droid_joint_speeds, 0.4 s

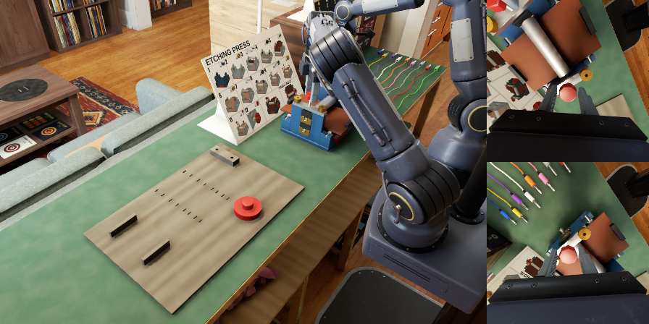R joints -27 30 -34 87 -4 67 127, 497 -238 176, -1 0 -100, -78 63 1, 40. L joints -20 53 31 68 -39 82 -74, 495 -67 176, 0 0 -100, -78 63 0, 40. Torso joints 529. Base. Camera -12 892 773, 49 -60 -64, -77 -64 1

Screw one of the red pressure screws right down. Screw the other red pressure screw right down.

[0.00, 0.00, 0.00, 0.00, 0.00, 0.00, 0.00, 1.00, 0.00, 0.00, 0.00, 0.00, 0.00, 0.00, 0.00, 1.00, 0.000, 0.000, 0.000, 0.000]
